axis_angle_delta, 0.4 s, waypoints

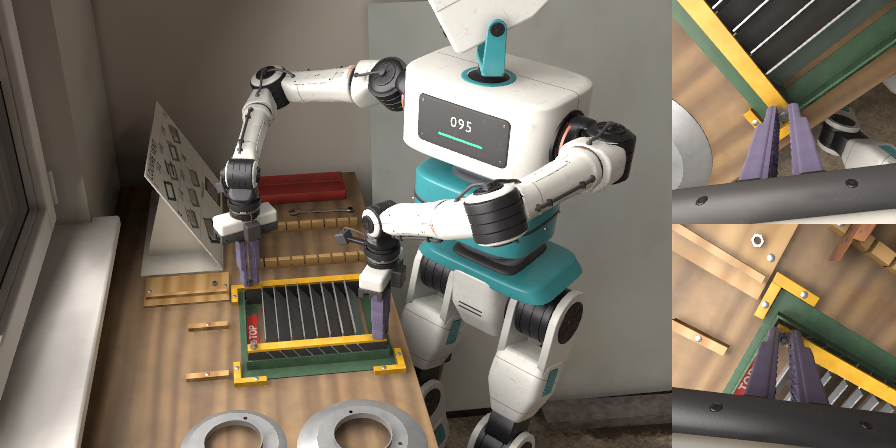R 369 -373 68, 0 0 -100, -95 30 0, 12. L 313 -45 68, 0 0 -100, -93 -36 0, 12. Base. Camera 1353 814 1135, -62 -59 -52, -68 73 -1

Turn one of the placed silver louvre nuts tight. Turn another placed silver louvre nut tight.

right position: 0.1 0.0 0.0; rotation: -0.01 0.00 -1.00 53.8; gripper: 0.0
left position: 0.0 0.1 0.0; rotation: 0.00 0.00 -1.00 53.9; gripper: 0.0
base: 0.0 0.0 0.0
